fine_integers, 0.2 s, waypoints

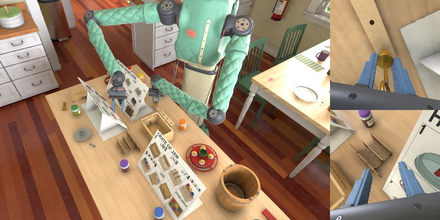R 653 -327 998, 61 29 -74, 42 -91 0, 46. L 327 -208 841, 0 0 -100, 40 -92 0, 26. Base. Camera 1440 302 2053, -64 -25 -73, -41 91 5
65263,-32743,99821,-27231,-6034,-10514,4560,32672,-20832,84076,30741,6378,10,2582,0,0,0

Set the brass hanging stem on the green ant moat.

65286,-32769,99804,-27230,-6033,-10515,4560,33319,-20022,86648,30816,6386,0,0,29,37,1
